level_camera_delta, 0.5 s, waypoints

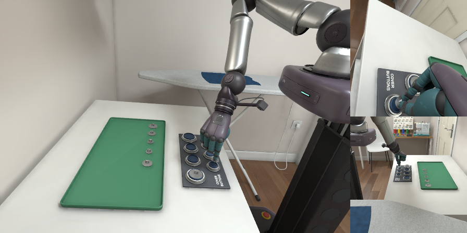R 159 375 507, 0 100 0, -48 0 -88, 0, tips 15 37 125, 17 51 125, 6 45 62, -10 42 56, -22 42 51. Camera 433, 4 44 90, 100 -8 0

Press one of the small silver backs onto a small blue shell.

R500530501500500500500t501511497i500497498m500500501r499500501l500500500
